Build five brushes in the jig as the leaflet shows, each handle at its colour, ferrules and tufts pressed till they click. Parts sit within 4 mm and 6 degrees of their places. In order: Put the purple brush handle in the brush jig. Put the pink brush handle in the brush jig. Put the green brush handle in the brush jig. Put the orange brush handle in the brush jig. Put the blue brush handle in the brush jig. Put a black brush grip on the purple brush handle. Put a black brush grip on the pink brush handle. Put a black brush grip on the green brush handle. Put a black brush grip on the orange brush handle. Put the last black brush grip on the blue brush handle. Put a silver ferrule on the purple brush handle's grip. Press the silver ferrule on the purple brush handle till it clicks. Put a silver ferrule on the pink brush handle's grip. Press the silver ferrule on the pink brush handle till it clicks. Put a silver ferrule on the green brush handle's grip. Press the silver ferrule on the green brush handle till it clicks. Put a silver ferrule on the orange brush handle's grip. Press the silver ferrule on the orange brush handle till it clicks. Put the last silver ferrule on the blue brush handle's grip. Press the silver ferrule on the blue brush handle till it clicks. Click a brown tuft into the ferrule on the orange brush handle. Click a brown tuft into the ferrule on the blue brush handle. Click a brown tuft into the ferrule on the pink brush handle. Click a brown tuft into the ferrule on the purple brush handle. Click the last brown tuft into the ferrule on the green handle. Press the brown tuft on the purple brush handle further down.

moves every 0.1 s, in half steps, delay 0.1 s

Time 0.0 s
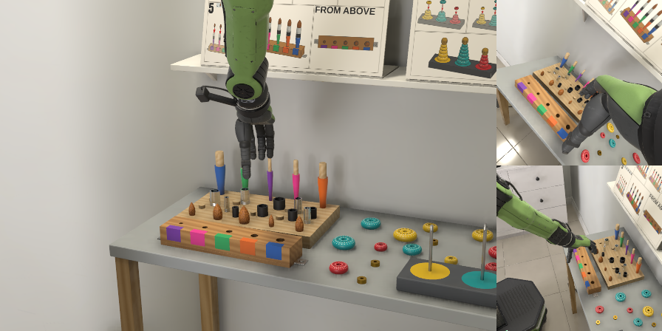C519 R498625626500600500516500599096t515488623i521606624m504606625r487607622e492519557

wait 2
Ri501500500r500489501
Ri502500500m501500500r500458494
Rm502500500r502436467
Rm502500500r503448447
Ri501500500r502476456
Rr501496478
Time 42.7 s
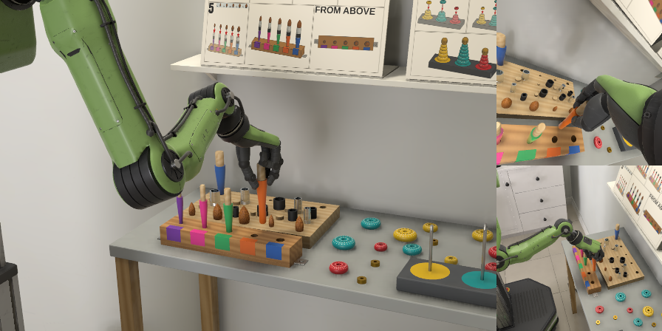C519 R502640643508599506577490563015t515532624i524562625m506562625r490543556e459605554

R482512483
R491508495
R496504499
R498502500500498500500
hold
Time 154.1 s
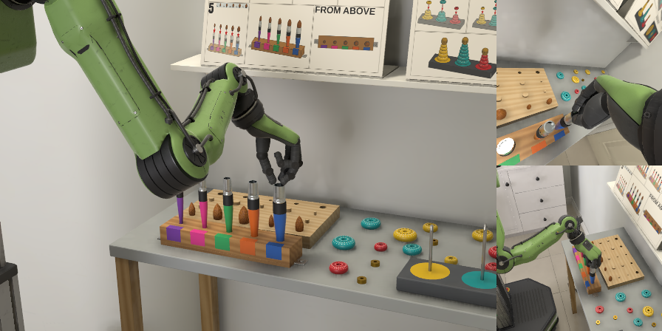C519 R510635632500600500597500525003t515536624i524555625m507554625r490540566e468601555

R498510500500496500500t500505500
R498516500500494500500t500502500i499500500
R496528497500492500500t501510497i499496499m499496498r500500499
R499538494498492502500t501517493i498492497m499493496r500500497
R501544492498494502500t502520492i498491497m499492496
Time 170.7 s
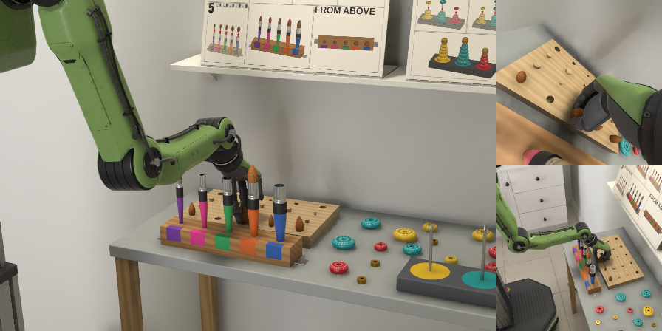C519 R492667665509599487546508588018t515529625i524562626m507563626r490540566e447610584

Rt502515495i499494497m499494496r500500497
Rt502523492i498491496m499491495
Rt501516495i499493498m500493497r500500497
Rr500500497
Rt501514496
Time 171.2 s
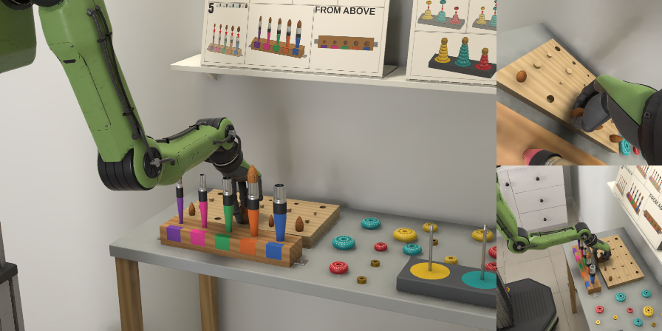C519 R492667665508599487546508588016t515532624i524562625m506563625r490540563e447610584

Rr500500497
hold
Rr500501497
hold
hold
R500486498r500501498
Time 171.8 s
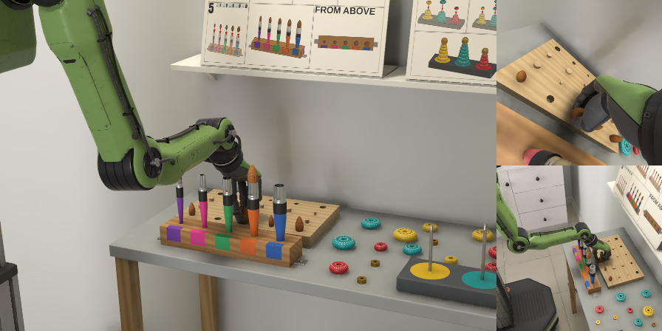C519 R492667665508599487546508588016t515531624i524562625m507563625r490541558e447610584

R500470498
R502448498500504500500
R506428499500506500500r500501499
R515414496500512500500
R526408489500518500500t502517495i498491497m499492497
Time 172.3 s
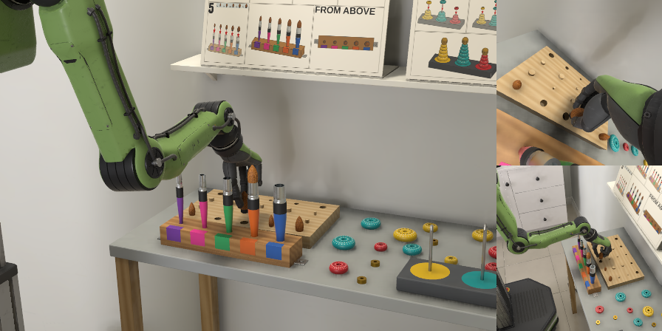C519 R493656665509599487548508587016t515531624i524562625m507563625r490542556e448610583

R535410479500524500500t502519494i498490497m499491497
R541418467500530500500t502521493i498489496m499489496
R540434459498534502500
R539448453498534502500
R533462448500534500500
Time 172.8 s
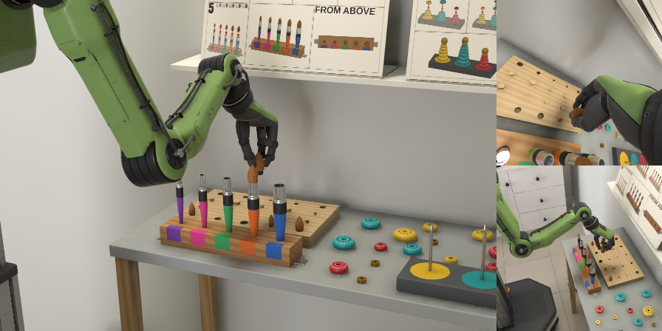C519 R501634658505599485568508573015t515532624i524561625m506562625r490543556e458606581

R528474445500534500500
R524486443498534500500t502517494i498491497m500491496
R520494440498534500500t502515495i498492498m500492497
R516500442500532500500t501514496i498493498m500493497
R511506447500530500500
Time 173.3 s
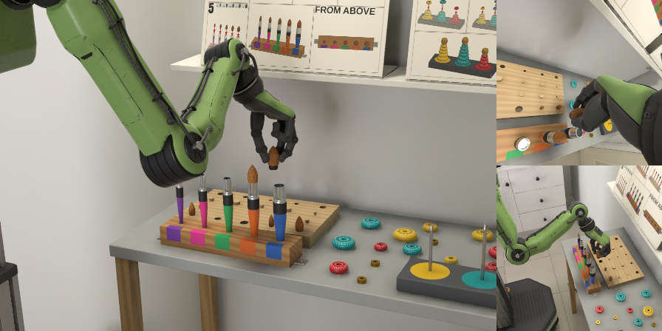C519 R509627643499599484588508547015t515532624i524561625m506562625r490543556e467603572

R508508459498524500500
R504508470498516500500
R500508482500508500500
R499506490500504500500
R501502496
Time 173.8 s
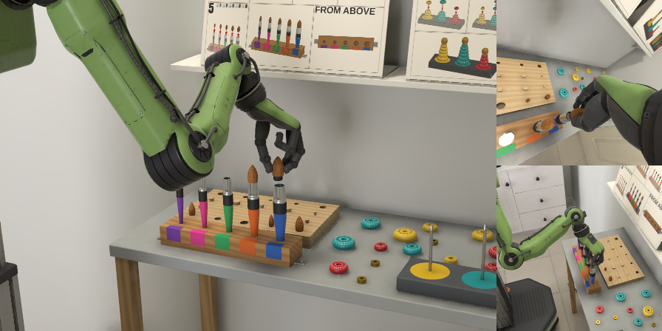C519 R510629633497599485595508529016t515531624i523562625m506562625r490543556e469601564

hold
hold
R500500500
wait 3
R502504502500498500500
R503508505
R501510504500496500500
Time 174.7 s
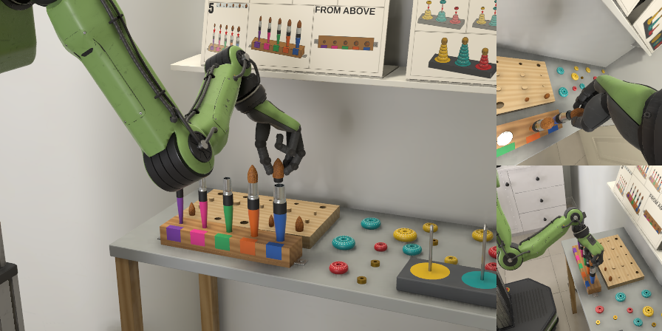C519 R510630632497599485595508529016t515531624i523562625m506562625r490543556e469601563

R500510502500496500500
R500514500500496500500
R500514500500496500500
hold
hold
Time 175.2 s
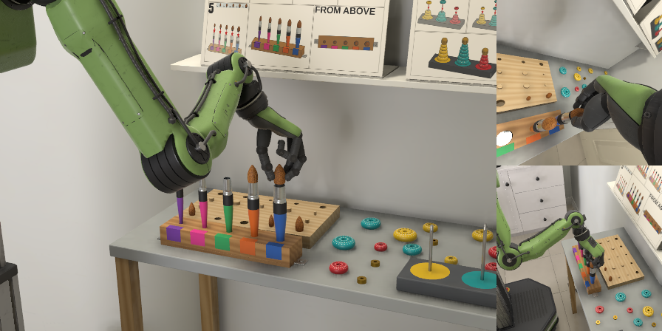C519 R511633633497599484594508532016t515531624i523562625m506562625r490543556e468602563

hold
R498508500500496500500
R498514500500494500500
R498516500500494500500
R498520498t501517494i499492497
